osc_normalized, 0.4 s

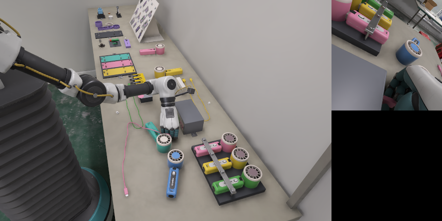R 461 -455 -2, 4 -3 -100, -65 -76 0, 5, tips 18 29 106, 19 53 108, 6 43 74, -9 40 66, -21 39 59. Base. Camera -53 -886 729, 55 51 -66, 69 -72 1

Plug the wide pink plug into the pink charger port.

[0.002, -0.002, 0.002, 0.000, 0.000, 0.000, 1.00, 0.004, 0.030, -0.012, 0.004, -0.023, -0.013, 0.000, 0.000, 0.000, 0.004, -0.001, -0.006, -0.001, 0.000, -0.006, 0.000, 0.000, 0.000]
